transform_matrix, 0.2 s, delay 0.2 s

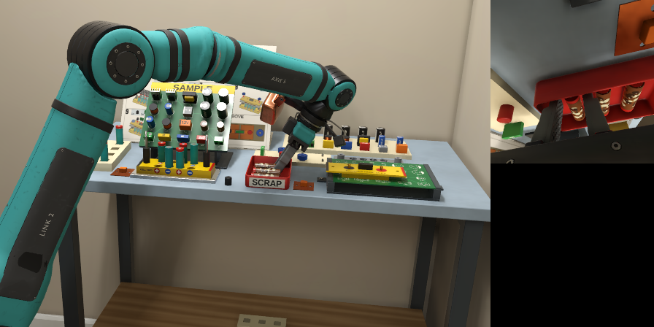R 622 -488 872, 1 50 -87, -100 2 0, 26. Camera -696 -525 1312, 94 9 -32, 10 -99 3
matrix: -0.016 -1.000 0.008 0.622 -0.865 0.018 0.502 -0.488 -0.502 0.001 -0.865 0.872; gripper: 0.026

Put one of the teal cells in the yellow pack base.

matrix: -0.016 -1.000 0.008 0.621 -0.865 0.018 0.501 -0.488 -0.501 0.001 -0.865 0.906
